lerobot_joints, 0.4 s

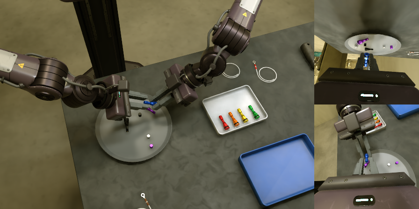R joints 92 41 -115 109 -23 13 -96, 439 33 96, -1 74 -67, 97 -16 -20, 17. L joints 64 59 -84 108 -42 18 46, 440 70 71, 0 -77 -64, 100 0 0, 15. Torso joints 724. Base. Camera 837 -70 824, -45 17 -88, 32 95 1
{"right_j1.pos": 92.4, "right_j2.pos": 41.0, "right_j3.pos": -115.2, "right_j4.pos": 109.0, "right_j5.pos": -23.0, "right_j6.pos": 13.5, "right_j7.pos": -96.0, "right_grip.pos": 15, "left_j1.pos": 63.6, "left_j2.pos": 59.1, "left_j3.pos": -84.0, "left_j4.pos": 107.6, "left_j5.pos": -42.3, "left_j6.pos": 18.2, "left_j7.pos": 45.7, "left_grip.pos": 13, "t1.pos": 723.6, "forward.pos": 0.0, "left.pos": 0.0, "turn_left.pos": 0.0}

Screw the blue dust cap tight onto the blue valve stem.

{"right_j1.pos": 100.1, "right_j2.pos": 37.3, "right_j3.pos": -126.1, "right_j4.pos": 109.3, "right_j5.pos": -14.0, "right_j6.pos": 14.3, "right_j7.pos": -146.1, "right_grip.pos": 15, "left_j1.pos": 63.4, "left_j2.pos": 59.0, "left_j3.pos": -84.1, "left_j4.pos": 107.3, "left_j5.pos": -42.1, "left_j6.pos": 18.1, "left_j7.pos": 45.5, "left_grip.pos": 0, "t1.pos": 725.9, "forward.pos": 0.1, "left.pos": 0.0, "turn_left.pos": 0.0}
